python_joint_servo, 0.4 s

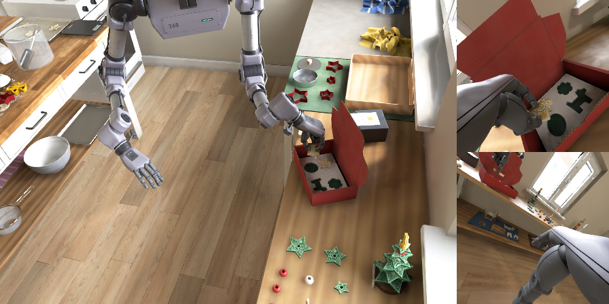R joints -21 23 111 57 -48 -48, 373 -262 44, 19 18 -97, 72 64 26, 96, tips 15 -12 123, 26 105 124, 5 106 125, -16 106 122, -40 102 103. L joints 5 -4 95 -41 -90 75, 439 353 110, 1 2 -100, -20 -98 -2, 6, tips 15 -32 124, 22 -63 125, 5 -44 72, -11 -40 64, -27 -38 58. Torso joints 520. Base. Camera 1420 -11 1138, -71 4 -70, 16 98 -10
right.servo_j([-0.360, 0.398, 1.941, 0.999, -0.839, -0.835])
right.gripper.move(0.096)
right.move_thumb(0.015, -0.012, 0.123)
right.move_index(0.026, 0.105, 0.124)
right.move_middle(0.005, 0.106, 0.125)
right.move_ring(-0.016, 0.106, 0.122)
right.move_little(-0.040, 0.102, 0.103)
left.servo_j([0.087, -0.065, 1.653, -0.716, -1.577, 1.305])
left.gripper.move(0.006)
left.move_thumb(0.015, -0.032, 0.124)
left.move_index(0.022, -0.063, 0.125)
left.move_middle(0.005, -0.044, 0.072)
left.move_ring(-0.011, -0.040, 0.064)
left.move_little(-0.027, -0.038, 0.058)
torso.move(0.520)
base.move(0.000, 0.000, 0.000)

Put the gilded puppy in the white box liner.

right.servo_j([-0.361, 0.399, 1.941, 1.001, -0.840, -0.835])
left.servo_j([0.400, -0.060, 1.188, -0.719, -1.650, 1.644])
left.gripper.move(0.003)
left.move_thumb(0.016, -0.034, 0.125)
left.move_index(0.022, -0.061, 0.126)
